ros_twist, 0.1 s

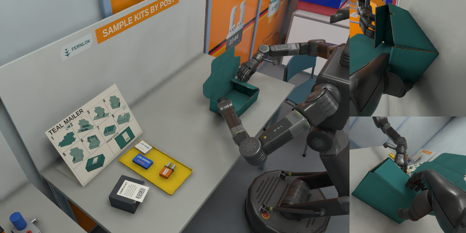R 477 -122 94, 15 55 -82, 0 83 55, 59, tips 15 9 124, 21 83 125, 4 85 125, -13 85 121, -27 87 109. L 496 133 21, 57 -11 -81, 6 99 -10, 3, tips 12 -35 124, 22 -53 123, 5 -54 124, -13 -56 122, -28 -57 109. Base. Camera -64 1311 1125, 45 -60 -66, -81 -58 -2

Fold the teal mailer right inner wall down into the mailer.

right_twist: {linear: {x: 0.004, y: 0.030, z: -0.026}, angular: {x: -0.16, y: -0.12, z: -0.04}}
right_gripper: {position: 0.053}
right_thumb: {thumb_x: 0.010, thumb_y: 0.020, thumb_z: 0.000}
right_index: {index_x: -0.001, index_y: -0.014, index_z: 0.000}
right_middle: {middle_x: 0.000, middle_y: 0.020, middle_z: 0.000}
right_ring: {ring_x: 0.000, ring_y: -0.010, ring_z: 0.000}
right_little: {little_x: 0.000, little_y: -0.010, little_z: 0.000}
left_twist: {linear: {x: 0.000, y: 0.000, z: 0.000}, angular: {x: 0.00, y: 0.00, z: 0.00}}
left_gripper: {position: 0.000}
left_thumb: {thumb_x: 0.000, thumb_y: 0.000, thumb_z: 0.000}
left_index: {index_x: 0.000, index_y: 0.000, index_z: 0.000}
left_middle: {middle_x: 0.000, middle_y: 0.000, middle_z: 0.000}
left_ring: {ring_x: 0.000, ring_y: 0.000, ring_z: 0.000}
left_little: {little_x: 0.000, little_y: 0.000, little_z: 0.000}
cmd_vel: {linear: {x: 0.000, y: 0.000}, angular: {z: 0.00}}
